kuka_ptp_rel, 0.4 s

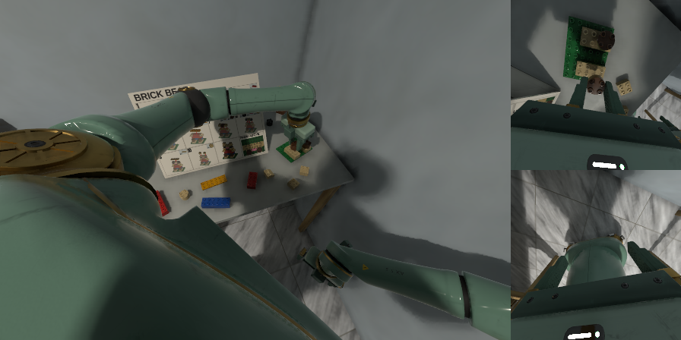R joints 76 13 -129 98 -143 63 -93, 321 -70 636, 0 0 -100, 0 -100 0, 110. L joints 74 37 -71 83 94 -98 60, 588 224 843, 16 -4 -99, -22 -97 0, 30. Torso joints 288. Base. Head 40 54. Camera 142 47 1313, 44 37 -81, 64 -77 0

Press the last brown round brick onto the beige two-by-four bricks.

L: PTP_REL {A1 0.50, A2 -2.07, A3 -0.09, A4 -2.96, A5 -0.32, A6 0.33, A7 -1.00}
L: GRIP(20.5)
